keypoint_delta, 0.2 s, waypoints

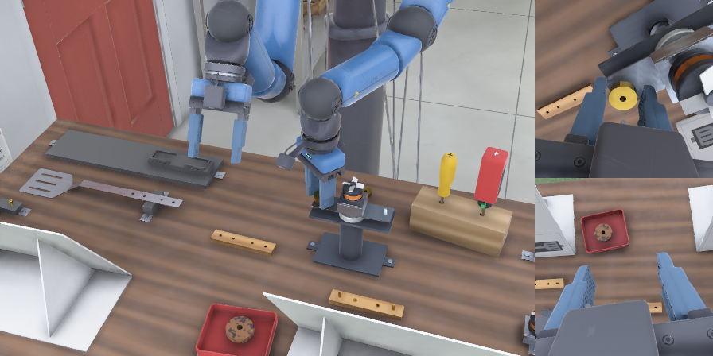R -126 689 905, -16 82 -54, -97 -3 25, 66. L 59 859 980, 0 100 0, 51 0 -86, 35. Base. Camera 1009, -3 64 77, 100 5 0

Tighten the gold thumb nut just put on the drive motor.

R500500500 L499500501505501502496501496 B500500500
